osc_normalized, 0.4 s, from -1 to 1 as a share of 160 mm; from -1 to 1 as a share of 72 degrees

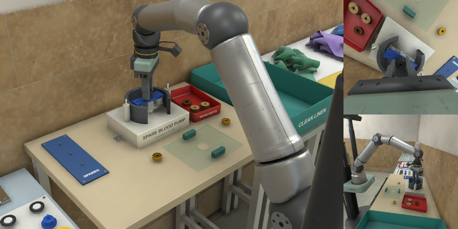R 635 -103 117, 0 0 -100, -61 79 0, 27. Camera -239 576 710, 64 -57 -52, -66 -75 1

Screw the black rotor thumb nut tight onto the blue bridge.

[0.000, 0.000, 0.000, -0.004, -0.004, -0.118, 1.00]
